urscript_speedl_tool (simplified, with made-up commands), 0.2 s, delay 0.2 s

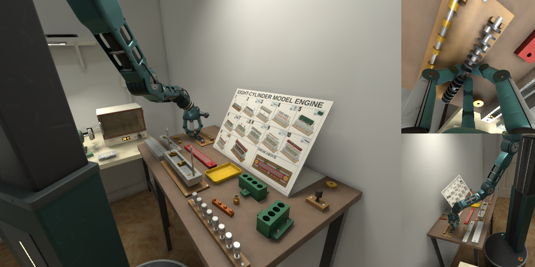R -67 368 921, -1 100 0, -87 0 -49, 16, tips 0 -18 153, 13 7 153, -14 8 151. Base. Camera 395, -3 37 93, 100 7 0

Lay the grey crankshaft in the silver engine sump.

speedl(in_tool([0.011, 0.005, -0.083, 0.00, 0.00, 0.00]), a=5)
rq_move(254)
set_thumb([0.000, 0.000, 0.000])
set_index([0.000, 0.000, 0.000])
set_middle([0.000, -0.005, 0.000])
set_base([0.000, 0.000, 0.00])
